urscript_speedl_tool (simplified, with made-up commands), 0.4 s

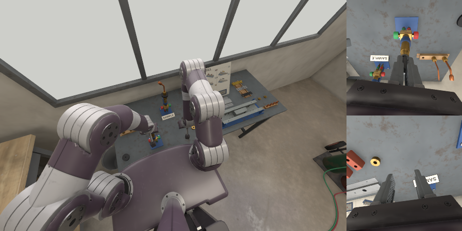R 74 794 374, -7 95 29, -97 0 -23, 45. L -136 688 286, -5 97 25, -99 0 -17, 11. Base. Camera 1726, 0 86 50, 100 0 0

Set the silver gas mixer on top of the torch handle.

right: speedl(in_tool([0.000, 0.000, 0.000, 0.00, 0.00, 0.00]), a=5)
right: rq_move(134)
left: speedl(in_tool([0.000, 0.000, 0.000, 0.00, 0.00, 0.00]), a=5)
left: rq_move(170)
set_base([0.000, 0.000, 0.000])
